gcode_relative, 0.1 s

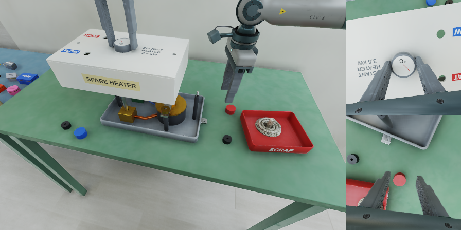R 558 -259 906, 0 0 -100, 99 -15 0, 56. L 609 59 1075, 0 1 -100, 35 93 1, 52. Camera 135 -12 1279, 67 -9 -73, -14 -99 0

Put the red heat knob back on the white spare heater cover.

T1 G91 G1 X-1.5 Y-5.0 Z-6.2 A0.0 B0.1 C11.7 S56.0
T2 G91 G1 X-6.1 Y-13.3 Z-7.4 A0.1 B0.0 C0.0 S42.3
